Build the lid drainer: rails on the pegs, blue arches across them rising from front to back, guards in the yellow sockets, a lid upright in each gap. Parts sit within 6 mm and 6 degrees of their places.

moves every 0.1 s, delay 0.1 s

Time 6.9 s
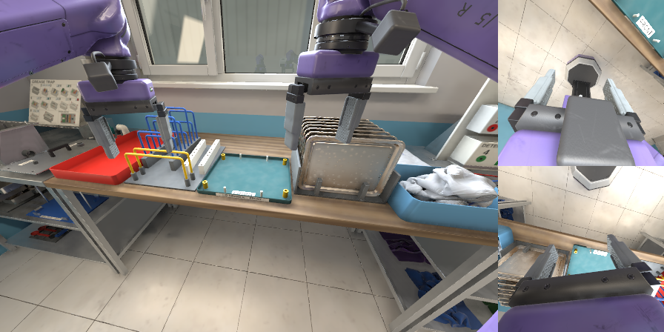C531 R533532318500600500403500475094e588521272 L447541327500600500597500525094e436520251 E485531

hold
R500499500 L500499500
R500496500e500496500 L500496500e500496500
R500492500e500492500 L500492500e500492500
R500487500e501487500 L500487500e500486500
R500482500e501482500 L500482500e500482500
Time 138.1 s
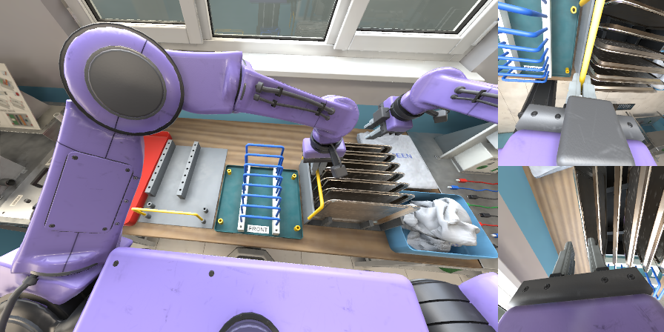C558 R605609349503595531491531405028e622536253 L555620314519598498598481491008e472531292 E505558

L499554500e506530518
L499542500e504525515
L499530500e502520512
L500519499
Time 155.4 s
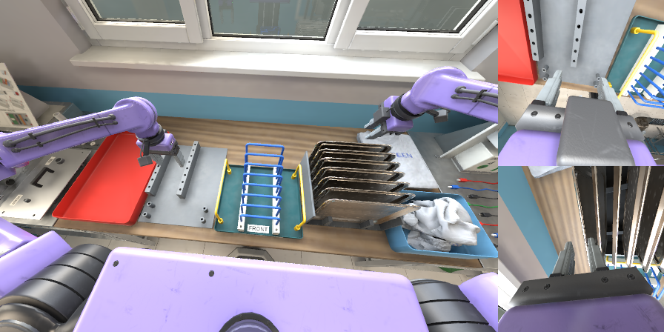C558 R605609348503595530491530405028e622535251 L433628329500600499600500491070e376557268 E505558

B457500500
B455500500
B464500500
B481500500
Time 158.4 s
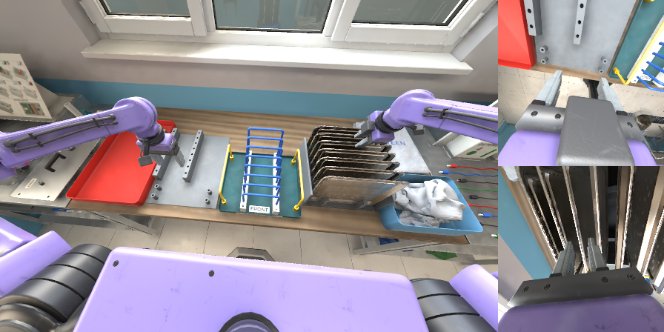C558 R606625352503595531491531405028e621540260 L433627330500600500600500491070e376557270 E505558

R501529509501499501492e500514514
R501522507e499510512
R500514504500500500500e499506508
hold
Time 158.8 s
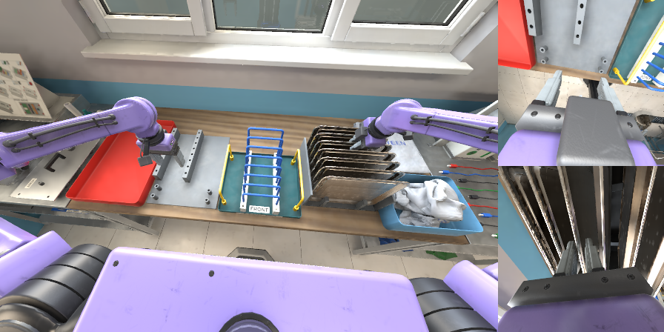C558 R606633354502595531492531405020e621543264 L433627330500600500600500491070e376557270 E505558

hold
R500500500
R500500500500500500480
hold
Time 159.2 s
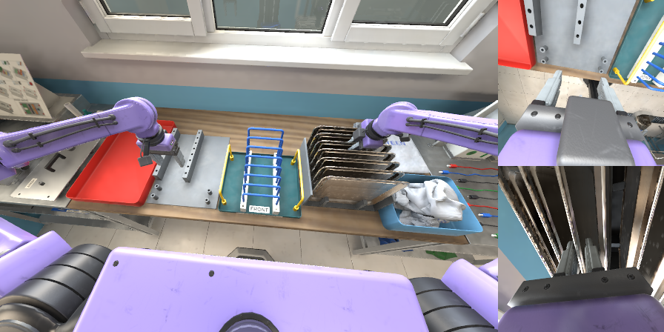C558 R606634354502595531492531405017e621543265 L433627330500600500600500491070e376557270 E505558

R500500500
hold
R500498500
R500490500
R500478500
R500462500
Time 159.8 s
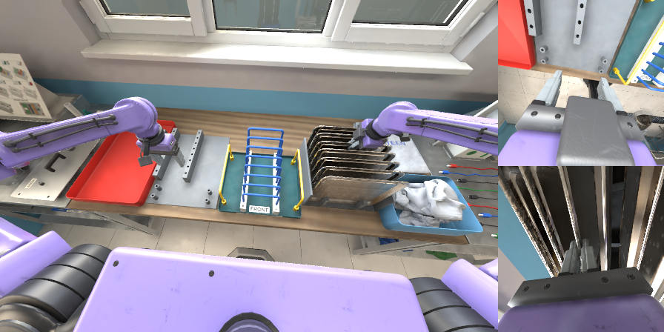C558 R606632354502595531492531405010e620543264 L433627330500600500600500491070e376557270 E505558

R500449499
R500441499
R500438499e499485484
R499438500e498486486
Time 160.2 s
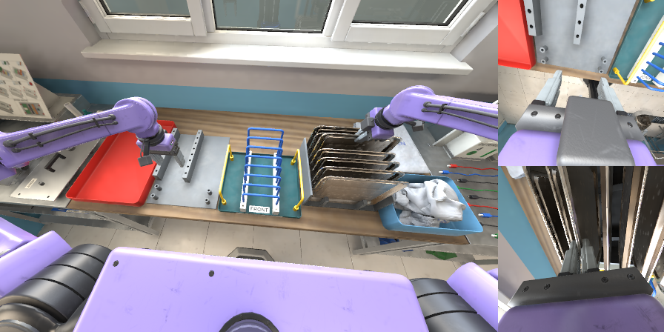C558 R606618354502595531492531405010e620537259 L433627330500600500600500491070e376557270 E505558

R500441500
R500450500
R500461500
R499475500
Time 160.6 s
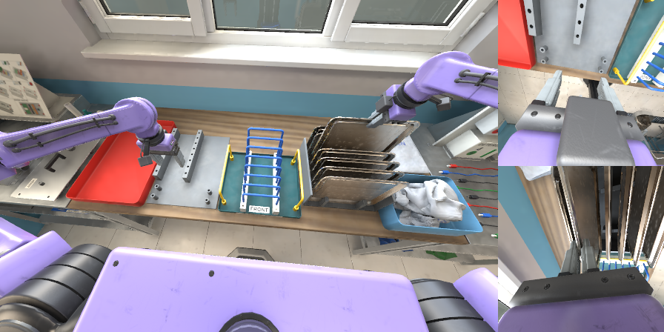C558 R606600354502595531492531405010e619534256 L433628330500600500600500491070e376557270 E505558

hold
hold
hold
hold
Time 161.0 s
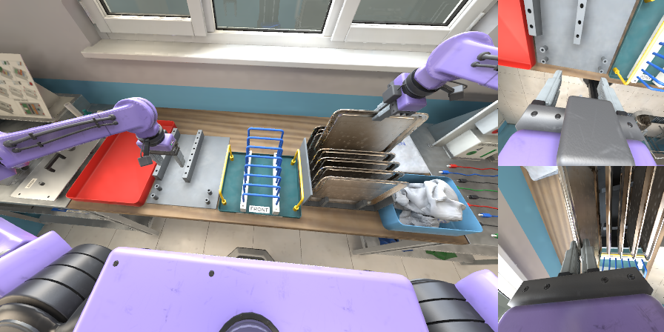C558 R606596354502595531492531405010e618533255 L433628330500600500600500491070e376557270 E505558

R488499503
R474499507
R455499511
R440500513
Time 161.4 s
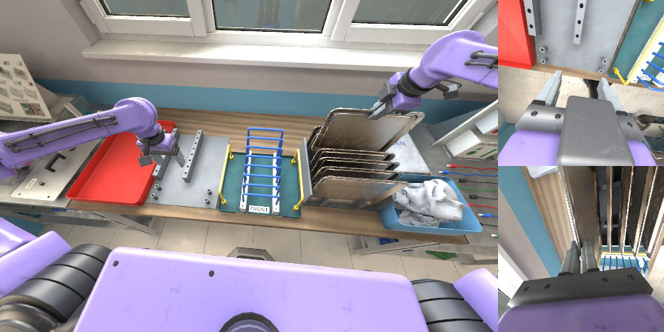C558 R600596356502595531491531405010e615531258 L433627330500600500600500491070e376557270 E505558

R430500512e469484525
R425500509e466484525
R424500507e463486524
R424500506e460486524
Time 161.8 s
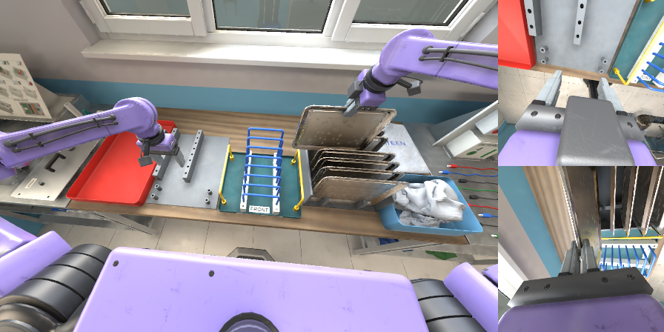C558 R577596360503595531491531405010e605525266 L433628330500600500600500491070e376557270 E505558

R424500505e457488524
R423500506e455490524
R423500506e452493523
R423500506e450496523
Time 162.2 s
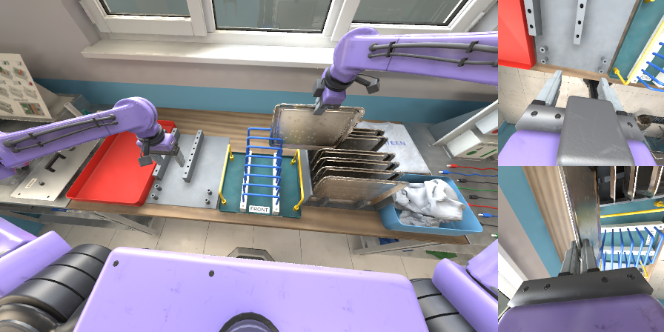C558 R553596362503595531491531405010e591522274 L433627330500600500600500491070e376557270 E505558

R423500506e449499522
R425501505e449502520
R432504505e453506518
R442508504e459508516
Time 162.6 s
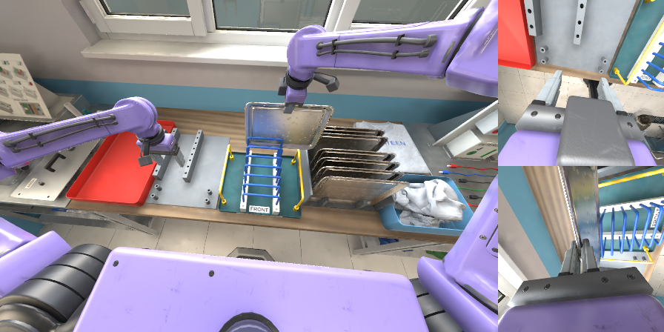C558 R529596364503595531491531405010e574522281 L433627330500600500600500491070e376557270 E505558

R460520503500499500500
R477532502
R491543502499498500500
R498547501
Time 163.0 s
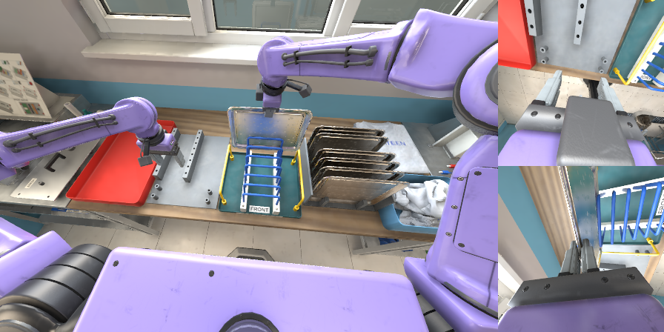C558 R519605365502595531492531405010e566526286 L433628330500600500600500491070e376557270 E505558

R500544502498497500500
R500539501498496500500
R500532502498496500500
R500527501498496500500
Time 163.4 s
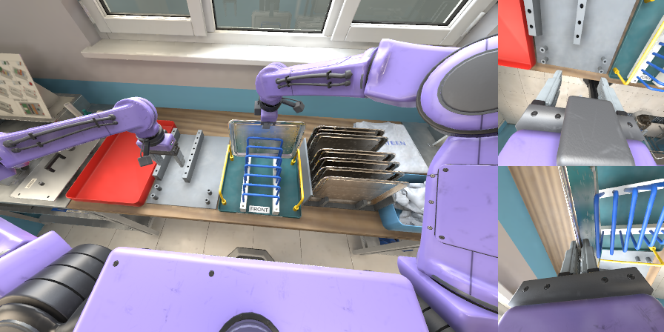C558 R519618366501596529496529404010e565531290 L433628330500600500600500491070e376557270 E505558

R500520501
R500514500
hold
hold
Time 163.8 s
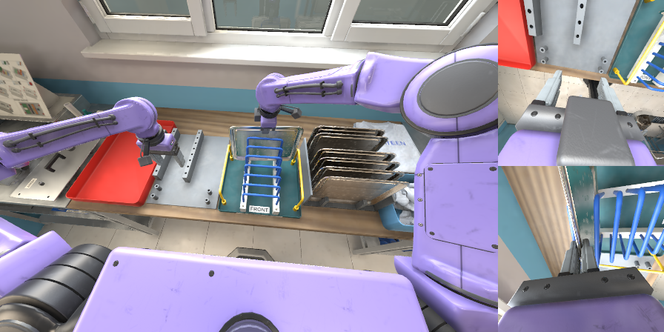C558 R519624367500596528498528404010e564534292 L433628330500600500600500491070e376557270 E505558

hold
hold
hold
R500502499499500500511
hold
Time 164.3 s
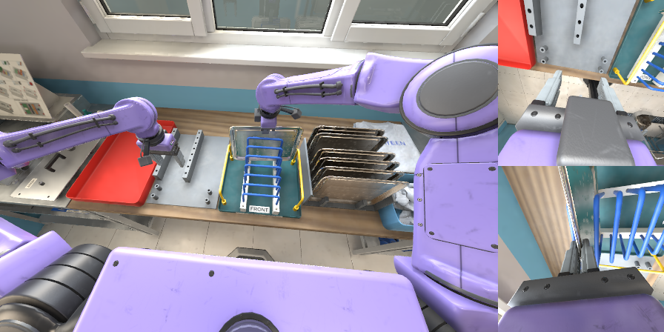C558 R519624367500596528498528404015e564534292 L433628330500600500600500491070e376557270 E505558

hold
hold
R500495498
R500483495e507493495
R503470491
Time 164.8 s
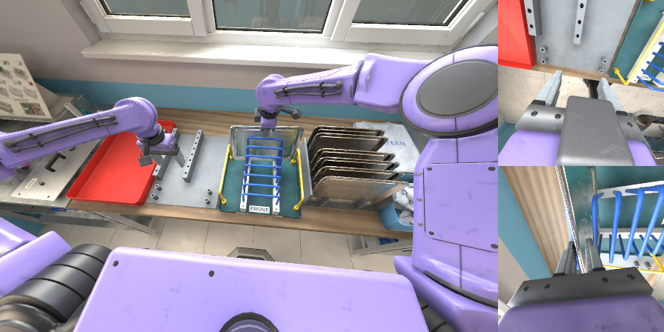C558 R519623366501596528498528404021e565533291 L433628330500600500600500491070e376557270 E505558

R508460487
R520461484
R537471482501500500500
R553483481501501500500
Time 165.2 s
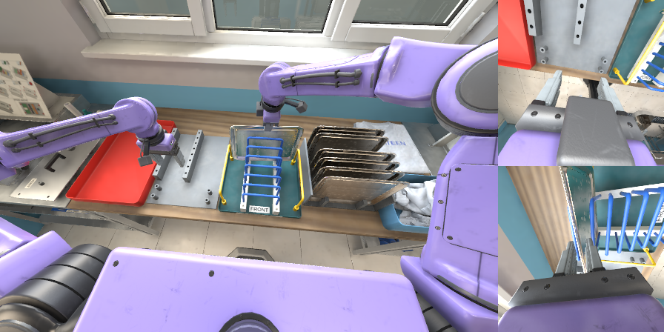C558 R522612362500596528498528404021e572526285 L433627330500600500600499491070e376557270 E505558

R565493481
R571498481500502500500e552491472
R574500480500502500500e554496470
R574500480e553499468
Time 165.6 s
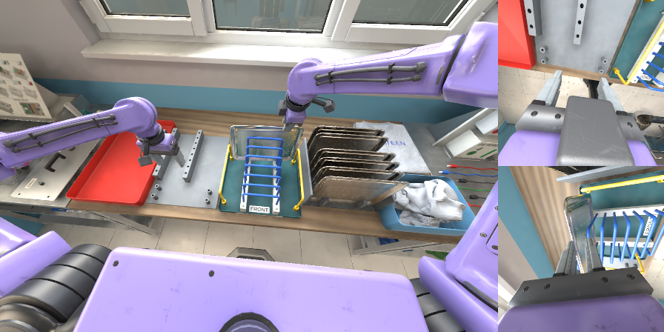C558 R542609356501596529497529404021e587522276 L433627330501600500600499491070e376557270 E505558

R574500480500502500500e551502465
R575500480e549506463
R575501480500502499500e548510462
R575501480501502499500
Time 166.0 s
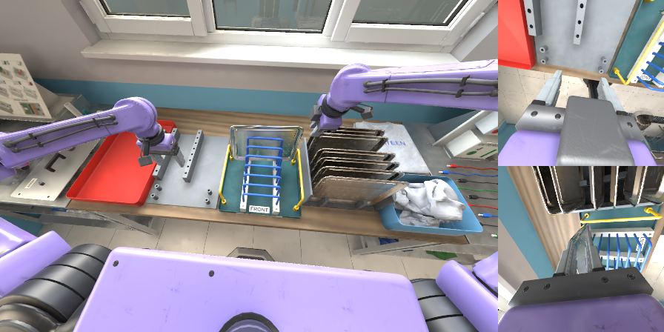C558 R565609350501596530495530405021e604523265 L433627330501600500600499491070e376557270 E505558

R575501480
R573501481501502499500
R570501481500502499500
R561506485500502499507e530522469
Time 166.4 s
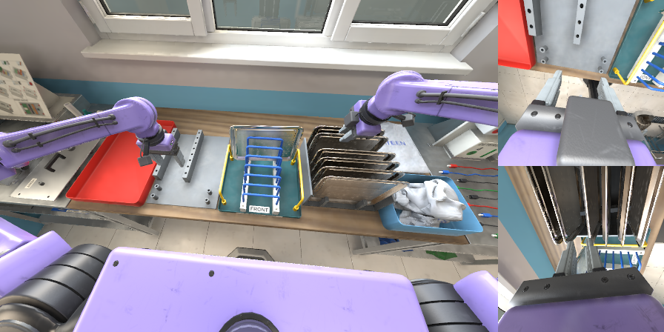C558 R588609344501595531493531405021e617528252 L433627330501600500600499491070e376557270 E505558

R548513489
R533522494
R520529499
R510533502
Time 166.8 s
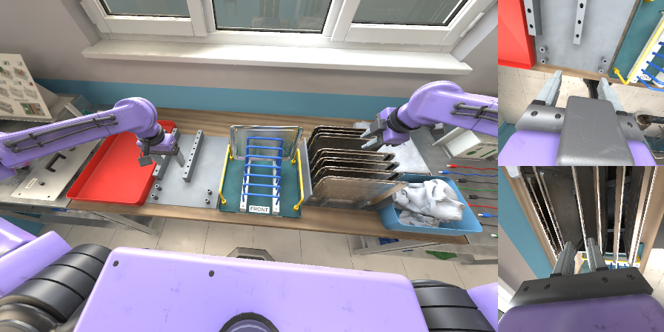C558 R603614340502595531492531405028e623535247 L433628330500600500600500491070e376557270 E505558

R504533504
R501527503
hold
hold
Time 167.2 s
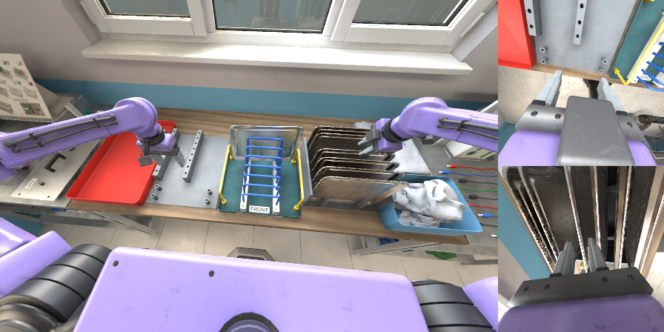C558 R605623341502595530492530405028e623537250 L433628330500600500600500491070e376557270 E505558

R500502500
hold
hold
R501511504
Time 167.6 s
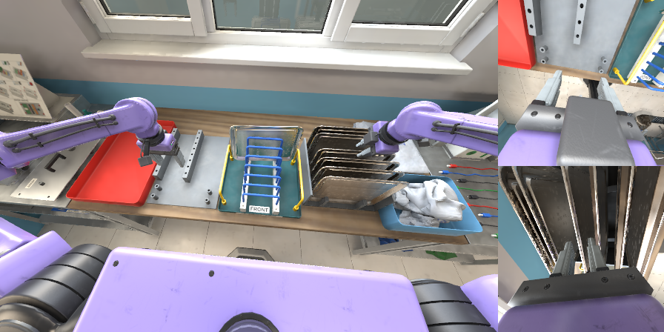C558 R605624341503595531492531405028e623537251 L433628330500600500600500491070e376557270 E505558

R501522507e501510513
R501531509
R501531509500500501492
R501523508
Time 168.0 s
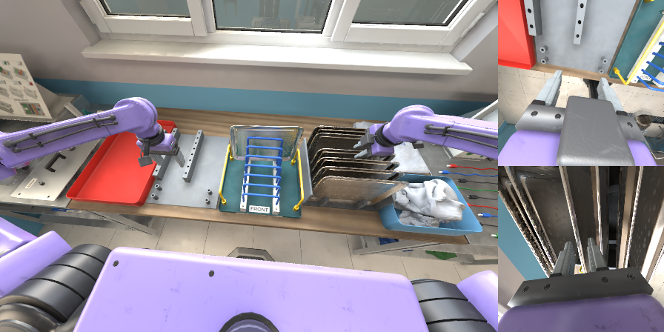C558 R605631343503595530492530405028e623540256 L433628330500600500600500491070e376557270 E505558

R500514504
R500506502
hold
hold
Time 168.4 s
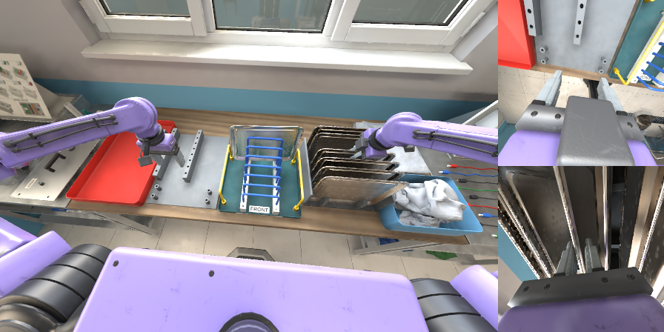C558 R605636345502595530492531405020e623541258 L433627330500600500600500491070e376557270 E505558

R500500500500500500480
hold
hold
hold
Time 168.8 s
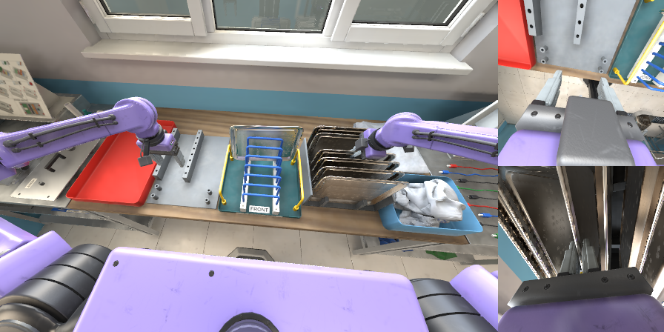C558 R605636345502595531492531405011e623541258 L433627330500600500600500491070e376557270 E505558

R500498500
R500490500
R500478500
R500462500
R500449499
R499441499e499486480
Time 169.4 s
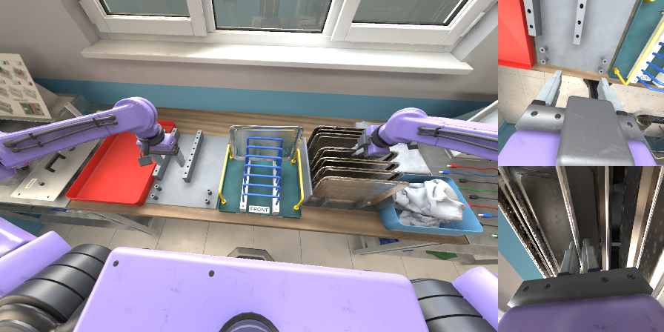C558 R605629345502595530492530405011e622538254 L433627330500600500600500491070e376557270 E505558

R499438499e498486481
R500439500e496486483
R500441500e495486486
R500450500e494488490
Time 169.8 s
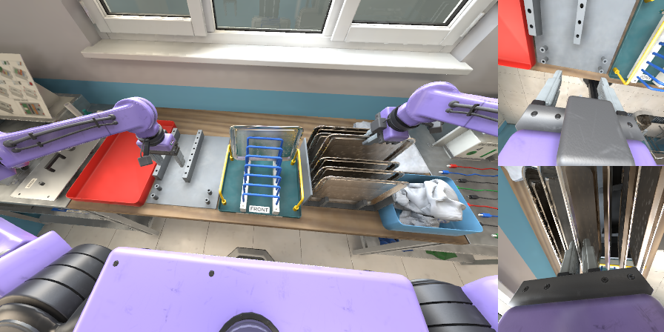C558 R605610345502595530492530405011e622533249 L433627330500600500600500491070e376557270 E505558

R500460500e495490493
R500476500e497494496
R500487500
hold
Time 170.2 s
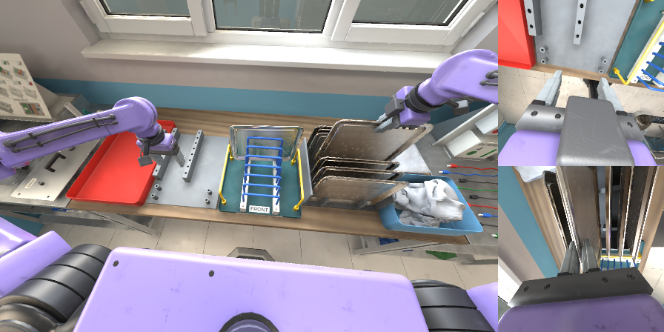C558 R605598345502595530492531405011e620531247 L433627330500600500600500491070e376557270 E505558

hold
hold
R488499505
R475499510
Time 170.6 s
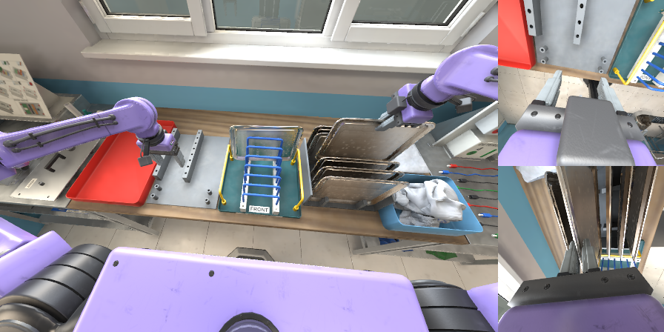C558 R605597345502595530492531405011e620531247 L433628330500600500600500491070e376557270 E505558

R456500515
R441500517
R430500515e466480530
R425500511e463481529
